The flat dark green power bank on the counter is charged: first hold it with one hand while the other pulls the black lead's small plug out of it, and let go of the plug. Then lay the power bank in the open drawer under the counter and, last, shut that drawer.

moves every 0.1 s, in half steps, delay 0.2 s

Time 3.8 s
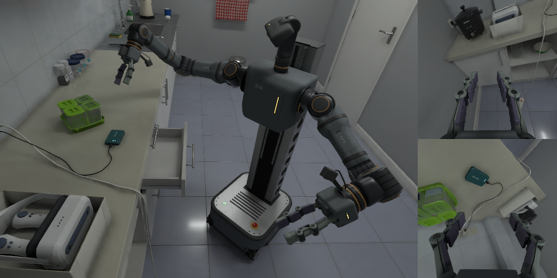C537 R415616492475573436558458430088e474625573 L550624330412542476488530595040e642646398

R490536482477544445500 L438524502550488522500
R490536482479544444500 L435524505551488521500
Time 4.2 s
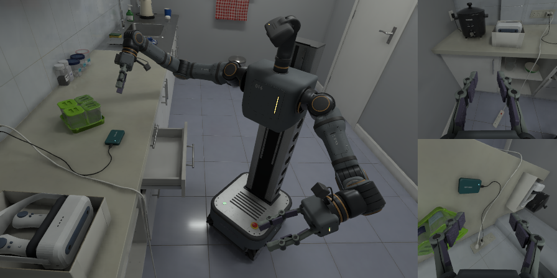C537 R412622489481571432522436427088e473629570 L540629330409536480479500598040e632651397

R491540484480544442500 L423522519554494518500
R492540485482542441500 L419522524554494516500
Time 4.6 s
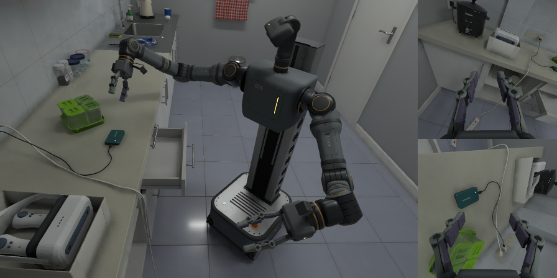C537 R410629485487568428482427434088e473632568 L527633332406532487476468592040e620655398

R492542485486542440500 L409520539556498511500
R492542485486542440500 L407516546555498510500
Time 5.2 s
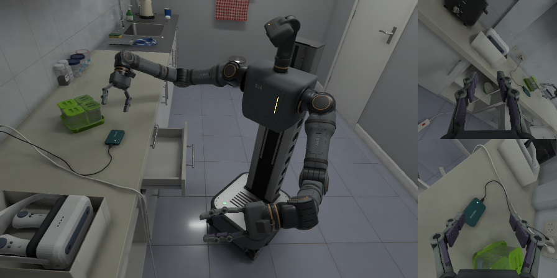C537 R408639481495564423428444459088e473638565 L505638341403526499480428566040e602658402

R498546486490540439500 L413506565548504503500
R499544487492538440500 L422502562542504502500
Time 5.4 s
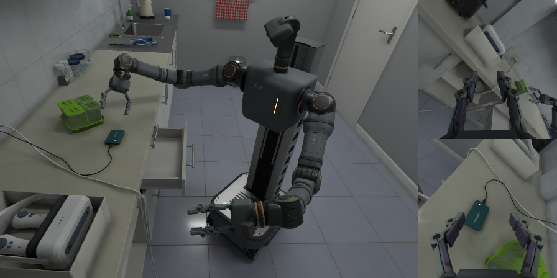C537 R407643480497562421415457470088e473640564 L497639346403525503481418555040e596658404

R499540487493534444500 L436502555535504500500
R500532492494528454500 L454500544527504500500
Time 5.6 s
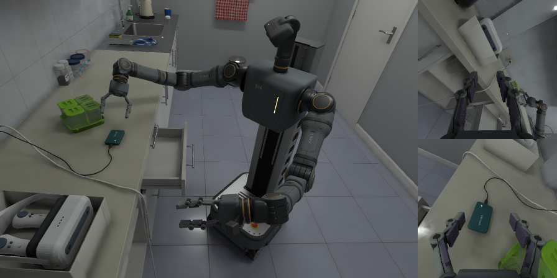C537 R407646479498561421408468478088e473642563 L491639350403524507482413546040e591658406

R502524493496522466500 L468498534520504498500
R502514496497514479500 L480500523513502499500
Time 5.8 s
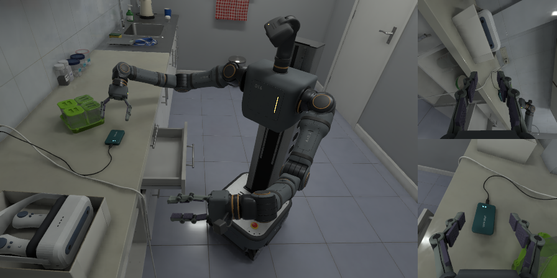C537 R406650478500559419402484488088e473644562 L485640354403522510483408536040e586658408

hold
hold
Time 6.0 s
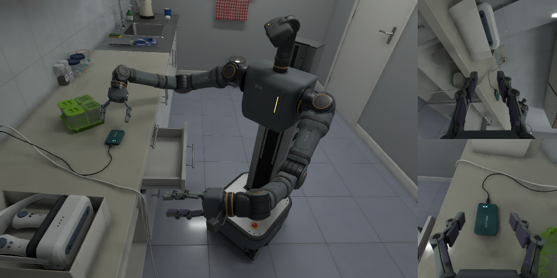C537 R406653477501558418400497497088e474645561 L481640358403522513483406530040e584658410

hold
hold
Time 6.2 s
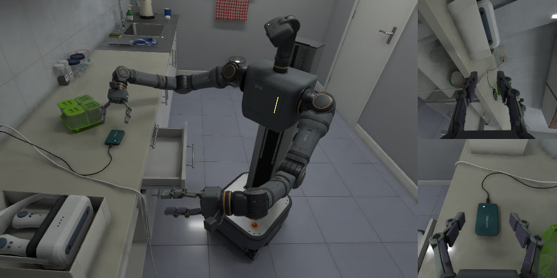C537 R406654477501557418400500499088e474646561 L480640359403522514483406528040e583657410

hold
hold
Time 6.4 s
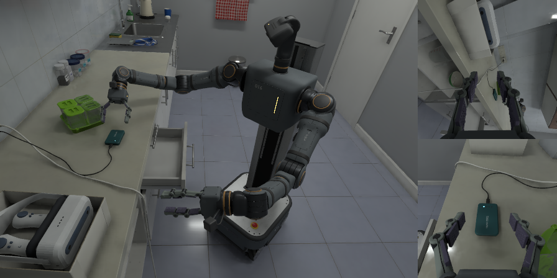C537 R406654477501557418400500499088e474646561 L480640359403522514483406528040e583657410

R507496502 L506496500
hold
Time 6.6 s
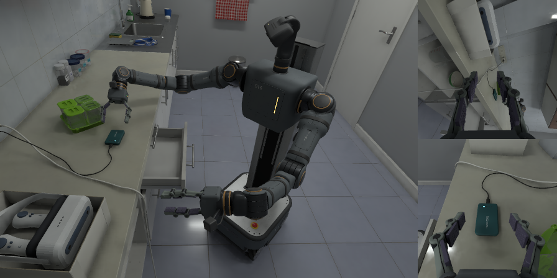C537 R406654477501557418400500499088e474646561 L480640359403522514483406528040e583657410

R507494502
hold
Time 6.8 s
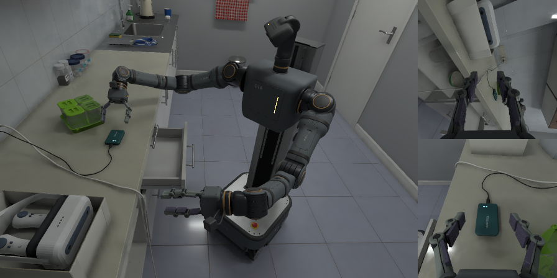C537 R406654477501557418400500499088e474646561 L480640359403522514483406528040e583657410

hold
hold
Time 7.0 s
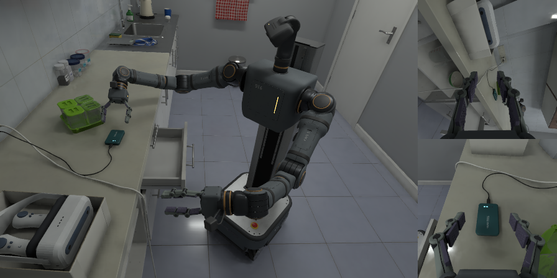C537 R406653477501557418400500499088e474645561 L480640359403522514483406528040e583658410

R503508497
R503518492500502500500
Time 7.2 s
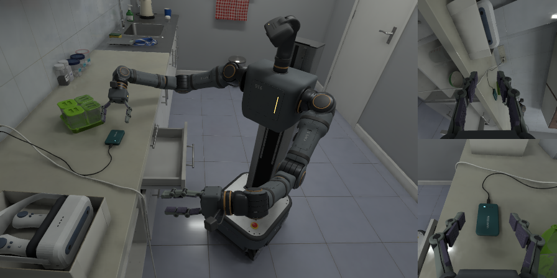C537 R406653477501557418400500498088e474645561 L480640359403522514483406528040e583658410

R502536485
R501548480500504500500
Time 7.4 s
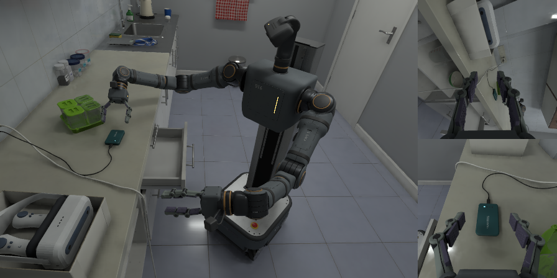C537 R406653477501557418400500498088e474645561 L480640359403522514483406528040e583658410

R501554480
R502554485
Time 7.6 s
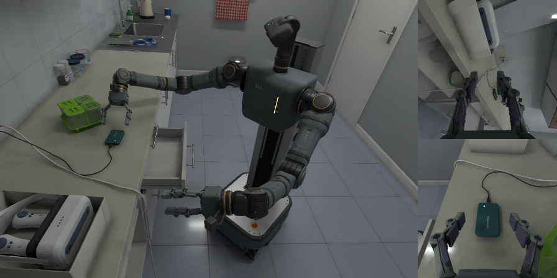C537 R406657476501557418400500499088e474647561 L480640359403522514483406528040e583658410

R504544486501502501500
R505534490501502501460
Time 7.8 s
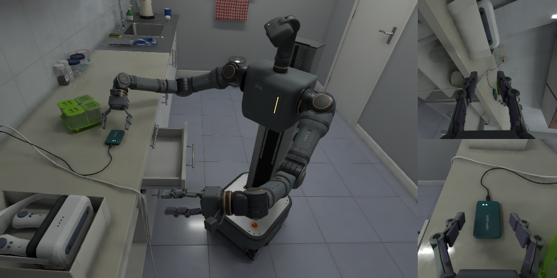C537 R406661474500557418400500500088e475649560 L480640359403522514483406528040e583658410

R505520493501500501460
R503508497500500500460
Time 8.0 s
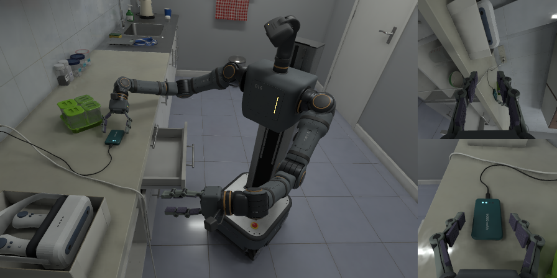C537 R406666473500557418400500501088e476651559 L480640359403522514483406528040e583658410

hold
R503498500500500500460
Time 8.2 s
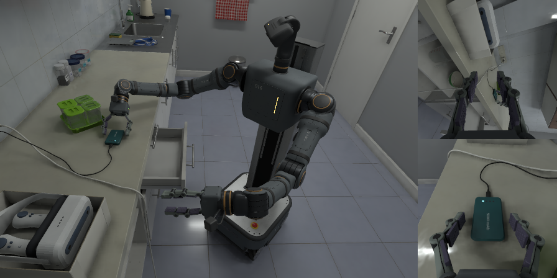C537 R406667472499557418400500501086e476652558 L480640359403522514483406528040e583658410

R503498500500500500460
R504498502500500500490
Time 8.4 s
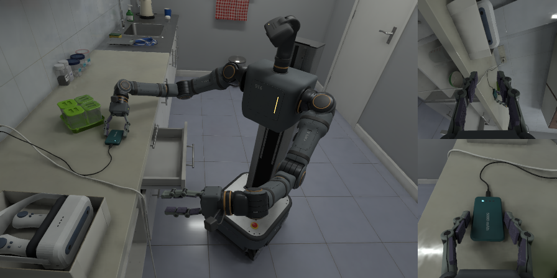C537 R406668472500557418400500501063e476652558 L480640359403522514483406528040e583658410

R503498500500500500490
R504496502500500500490
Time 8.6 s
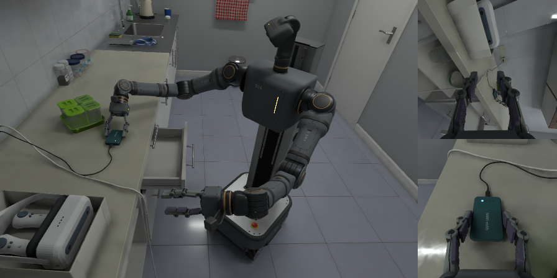C537 R406668472500557418400500501062e476652558 L480640359403522514483406528040e583658410

R504486502 L498496504503500500500
R507472499500500503500 L492496510506502500500
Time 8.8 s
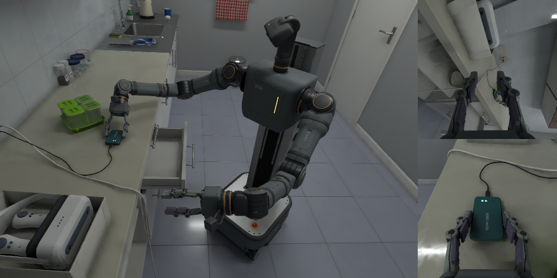C537 R406668472500557418400500500061e476652558 L480640359403522514483406528040e583658410

R512450489498494510500 L483496520511502501500
R517434477496486520500 L474496531516504499500
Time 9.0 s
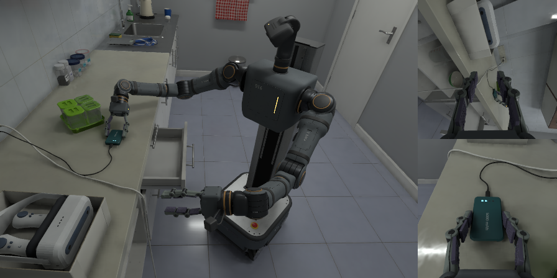C537 R406667472500557418400500501061e476652558 L480640359403522514483405527040e583658410

R522436461496478531500 L462496545523504498500
R524446449492474539500 L450496555527506497500
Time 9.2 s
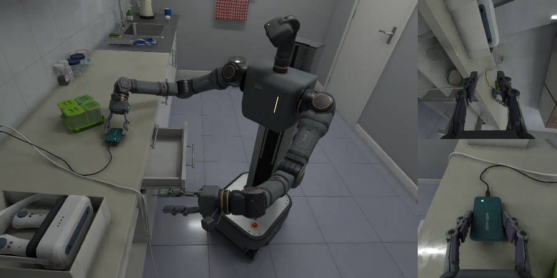C537 R407663471499557418400497499061e476651558 L478640361403521515483405524040e582657411

R524458440491472543500 L441496566531506496500
R523462439490472546500 L440494573534508496500
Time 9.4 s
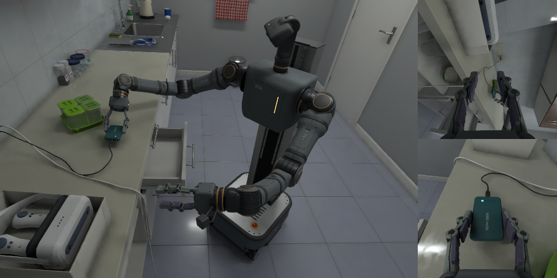C537 R408658468500556417401489493061e475651557 L475640364404521518483403519040e580657412

R524462440490472546500 L441492578534508493500
R526462439492472548500 L442490579534508493500
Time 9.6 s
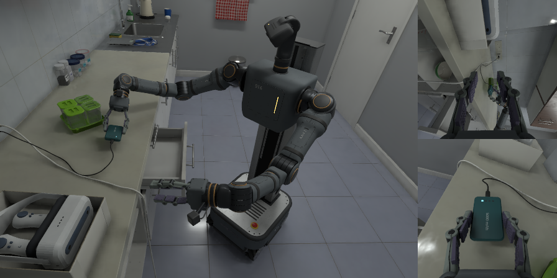C537 R410655463499554416404476486061e475652554 L470640370404520521482402510040e577656414

R527460441492472548500 L443488581532508493500
R527456441490472549500 L446488584532508493500
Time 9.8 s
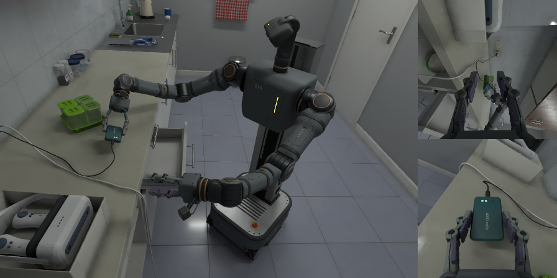C537 R411653458499552415409464479061e474653551 L465639376405519526480402501040e573655416

R527454441490474549500 L447488585530510492500
R529452442490474549500 L452488587530510492500
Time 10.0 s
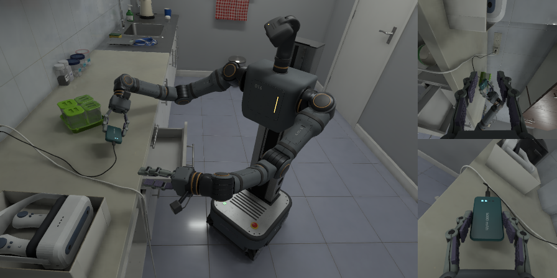C537 R413650453499550414417451473061e474654547 L460639382406519529478403492040e570654419

R530450444490476549500 L453486588529510490500
R530450444490476549500 L456486588529510490500
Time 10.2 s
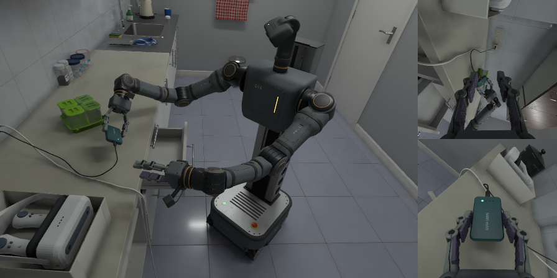C537 R415646448499548412427440468061e474655543 L455638389408518533476404485040e567653421

R530450449490478546500 L460486587526510490500
R526454455491482541500 L464486583523510490500
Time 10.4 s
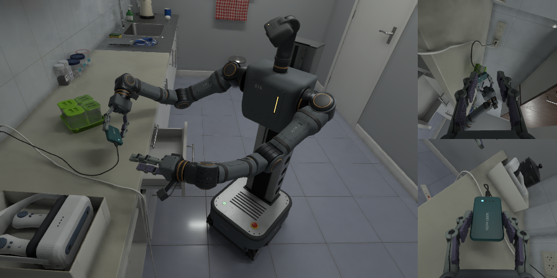C537 R417643444499545411438430465061e474656540 L451637396409518537473407477040e564651424

R522462467491486532500 L472486574520508490500
R517472477495490524500 L478486563517506492500
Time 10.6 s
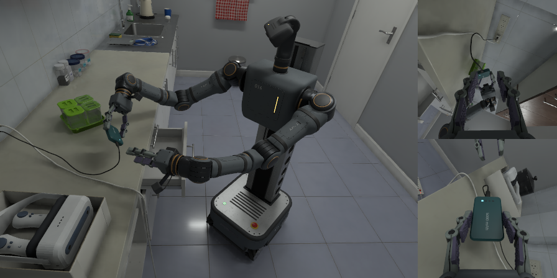C537 R419640440498544410448423464061e475656536 L448636402410517540470409473040e561650427

R511482488 L485490546512504495500
L491492529509504498500
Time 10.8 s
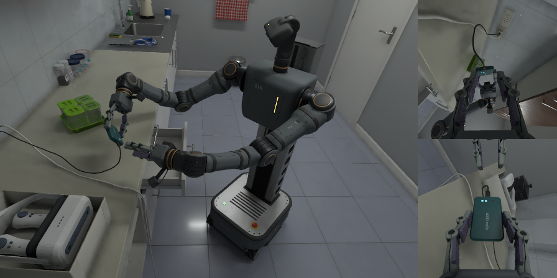C537 R421636437498541409459416463061e475656533 L444635409412518544466412467040e559648429

L496494517
hold
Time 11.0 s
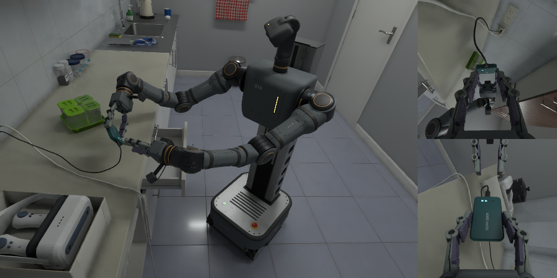C537 R421635436498540409463415463061e475656532 L443635412413517545464413465040e558648431

hold
hold
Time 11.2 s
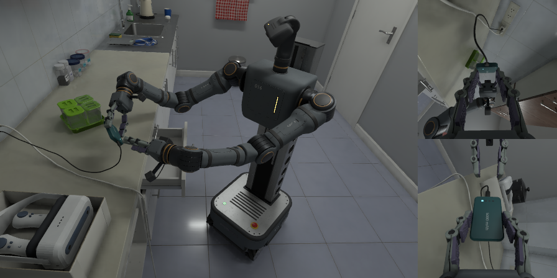C537 R422635435498540409463415463061e475656531 L442634414413517547464414464040e557647431

hold
hold
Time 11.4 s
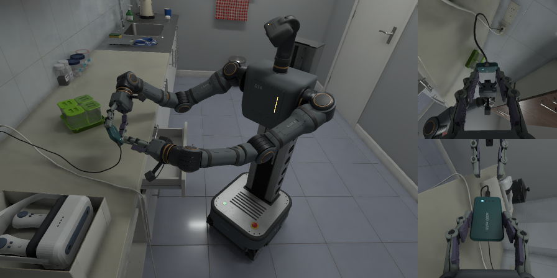C537 R422635435498540409463415463061e475656531 L442634414413517547464414463040e557647431

L497500503
L490504507499500499500
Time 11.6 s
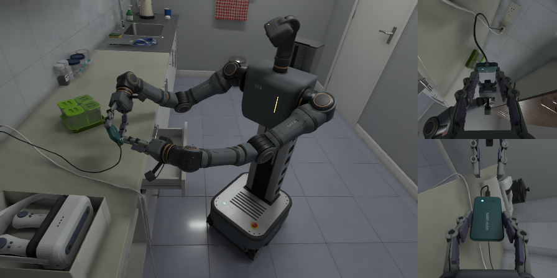C537 R422635435498540408463415463061e475656531 L442634414413517547464414463040e557647431

L477508510
L467510514
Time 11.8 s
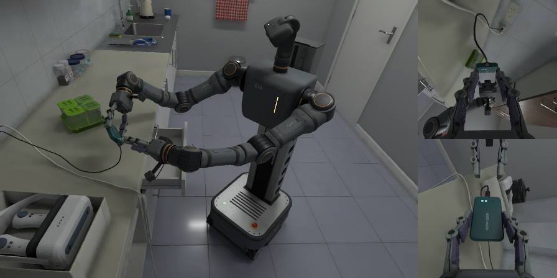C537 R422635435498540409463415463061e475656531 L442634414413517547463414463040e557647431

L462510515500500497500
L465508515
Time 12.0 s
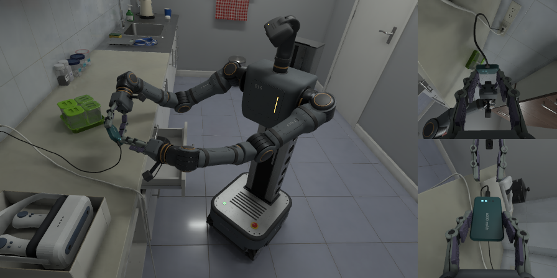C537 R422635435498540409463415463061e475656531 L440635415414517547463414464040e556645431

L474506513
L481504512
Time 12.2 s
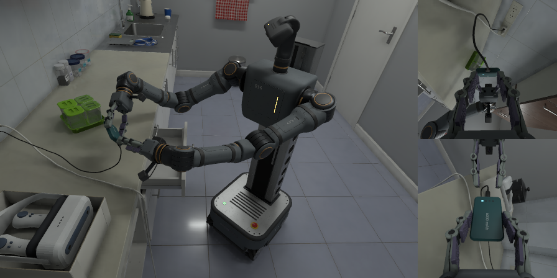C537 R422635435498540409463415463061e475656531 L436636416414518547462415464040e555641431

L491502508
hold
